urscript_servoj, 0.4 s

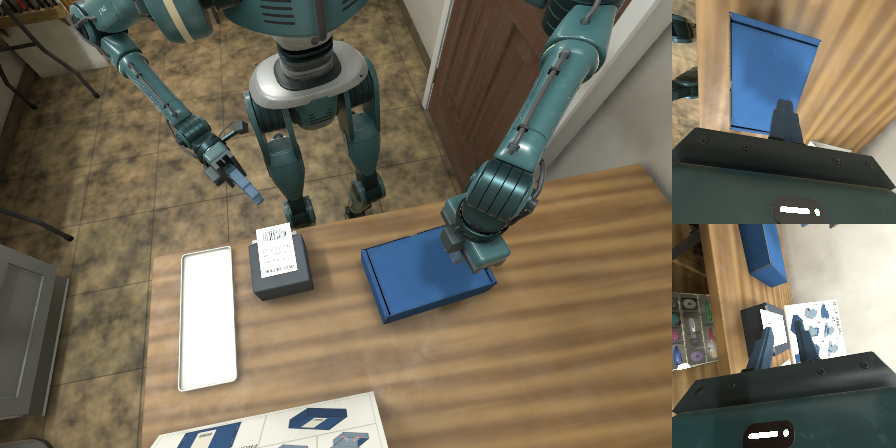R joints -60 36 -1 130 16 12 98, 267 -212 932, 88 43 -21, 24 -1 97, 30. L joints 89 21 -103 73 91 -77 -39, 549 105 977, 3 1 -100, 100 -3 3, 0. Torso joints 481. Base. Camera 691 -132 1544, -44 9 -90, 32 94 -6
servoj([-1.0525, 0.6307, -0.0226, 2.2766, 0.2843, 0.2084, 1.7020]) # right
rq_move(185) # right
servoj([1.5588, 0.3651, -1.7890, 1.2784, 1.5909, -1.3427, -0.6813]) # left
rq_move(255) # left
set_torso([0.481])
set_base([0.000, 0.000, 0.0000])

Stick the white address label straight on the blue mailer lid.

servoj([-1.0361, 0.6325, -0.0349, 2.2583, 0.2869, 0.2125, 1.7028]) # right
servoj([1.5442, 0.3472, -1.7779, 1.1689, 1.6162, -1.3678, -0.7765]) # left
set_base([0.000, 0.000, -0.0003])
